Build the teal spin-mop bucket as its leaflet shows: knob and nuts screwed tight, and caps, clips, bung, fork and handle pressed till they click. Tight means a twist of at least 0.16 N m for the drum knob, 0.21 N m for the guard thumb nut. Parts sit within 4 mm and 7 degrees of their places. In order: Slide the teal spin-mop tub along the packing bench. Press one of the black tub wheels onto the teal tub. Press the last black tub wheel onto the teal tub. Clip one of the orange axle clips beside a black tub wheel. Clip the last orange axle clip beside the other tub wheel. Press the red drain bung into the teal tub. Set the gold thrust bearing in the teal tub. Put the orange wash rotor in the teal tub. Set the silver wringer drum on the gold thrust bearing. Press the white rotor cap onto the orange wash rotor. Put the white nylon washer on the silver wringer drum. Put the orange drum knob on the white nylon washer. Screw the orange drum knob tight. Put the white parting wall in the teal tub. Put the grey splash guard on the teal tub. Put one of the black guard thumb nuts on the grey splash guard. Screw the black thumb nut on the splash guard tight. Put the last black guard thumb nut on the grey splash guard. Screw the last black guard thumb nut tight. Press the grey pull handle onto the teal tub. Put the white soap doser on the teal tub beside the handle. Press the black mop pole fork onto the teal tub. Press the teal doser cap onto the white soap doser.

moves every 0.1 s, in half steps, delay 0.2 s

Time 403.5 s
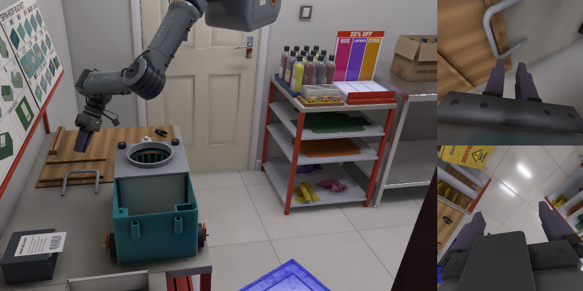C529 R455624741500600500548500588094e522526749 L385676542472584453489448415022e453595512

L498528515484468488500
L498528518484470488500
L496526517485472486500
L496522517487474488500
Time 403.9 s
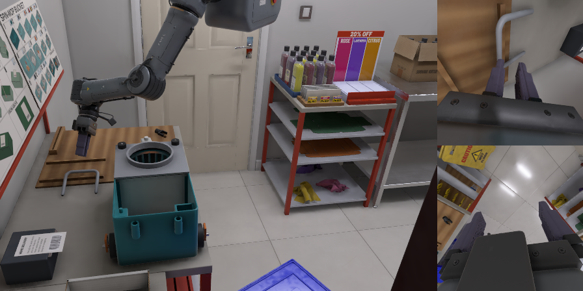C529 R455624741500600500548500588094e522526749 L385682546492578438504438422022e450606534

L498516513489478491500
L500512508492484494500
hold
hold
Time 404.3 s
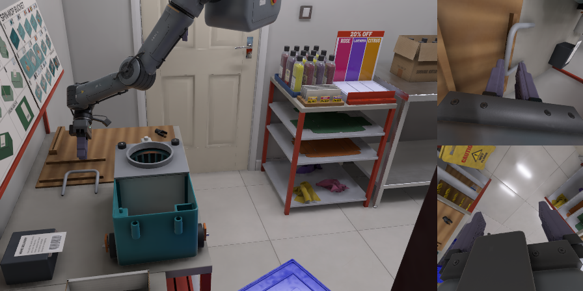C529 R455624741500600500548500588094e522526749 L384686549511571431512430430022e440604549

L501500499500500500500
hold
L499502499
L504516486
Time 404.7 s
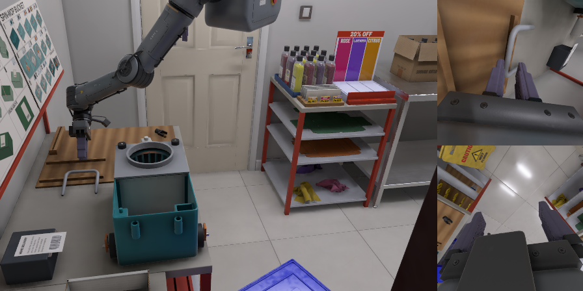C529 R455624741500600500548500588094e522526749 L384687550513570430513429431022e438603552

L507532472
L507534469
L504530475
L504528478
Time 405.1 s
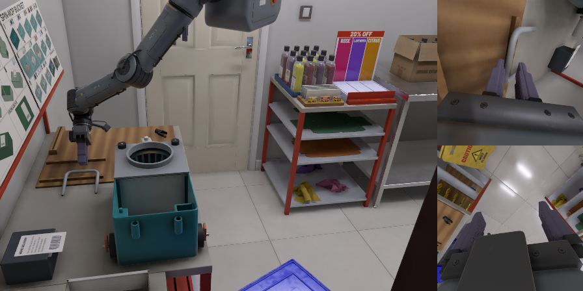C529 R455624741500600500548500588094e522526749 L385691546513570430513429431022e438602551

L504524480501500499478
L503514489
L500504497
hold
